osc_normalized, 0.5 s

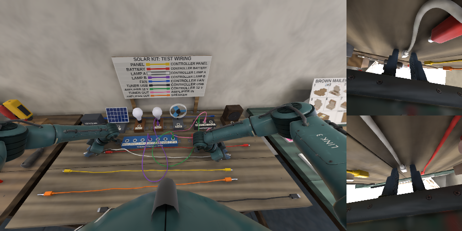R 417 -293 16, 1 -76 -65, 100 2 0, 25. L 463 430 15, -11 76 -64, -99 -14 0, 25. Base. Camera 113 -4 568, 75 -3 -67, -5 -100 0

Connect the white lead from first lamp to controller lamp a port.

[0.002, -0.003, -0.011, -0.009, -0.001, -0.015, 1.00, -0.004, 0.000, -0.005, 0.007, -0.003, 0.004, 1.00, 0.000, 0.000, 0.000]
